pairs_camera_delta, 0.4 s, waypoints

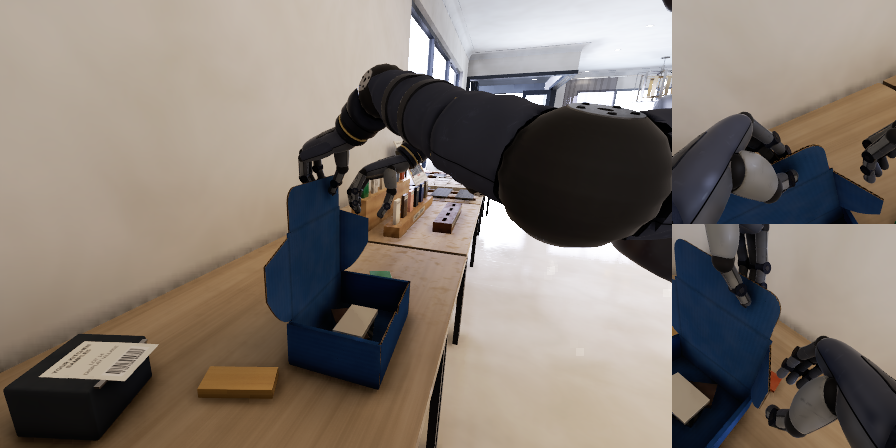R 73 -32 742, -20 98 -1, -97 -20 10, 35, tips 15 22 124, 21 72 125, 4 72 126, -12 72 122, -28 74 109. L -18 -71 646, 0 79 61, 89 28 -36, 2, tips 16 -36 124, 21 -53 125, 3 -51 125, -13 -51 122, -28 -50 109. Base. Camera 1228, 0 -96 -26

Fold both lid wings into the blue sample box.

R: position x=-32 y=-43 z=-7 rotation rx=+11.5 ry=+11.9 rz=+0.5 grip=-20 thumb thumb_x=+0 thumb_y=+7 thumb_z=-1 index index_x=+0 index_y=-5 index_z=-1 middle middle_x=+0 middle_y=-4 middle_z=-1 ring ring_x=+0 ring_y=-2 ring_z=+0 little little_x=+0 little_y=-2 little_z=+0 | L: position x=-28 y=+23 z=-65 rotation rx=-0.1 ry=-0.8 rz=-0.3 grip=+40 thumb thumb_x=-1 thumb_y=+23 thumb_z=+0 index index_x=+1 index_y=-24 index_z=+0 middle middle_x=+1 middle_y=-26 middle_z=+0 ring ring_x=+0 ring_y=-29 ring_z=+0 little little_x=+0 little_y=-29 little_z=+1 | base forward=+0 left=+0 turn_left=+0.0
